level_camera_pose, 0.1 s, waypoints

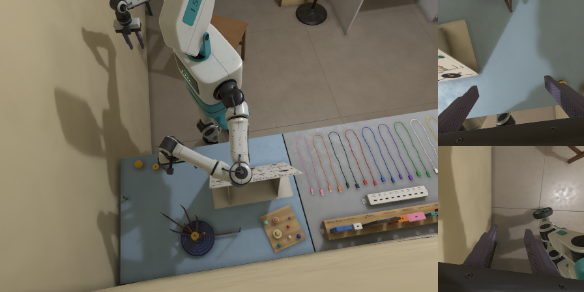R -517 1094 1108, 0 100 0, 100 0 5, 52. L -242 1189 420, 1 100 0, -99 1 -12, 128. Base. Camera 1395, -5 91 41, 100 5 0
R371773527500600500600500505052 L439797355501600500401501488128 B500500500

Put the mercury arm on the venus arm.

R371773527500600499600500505052 L433801358500600500400500495128 B499500500
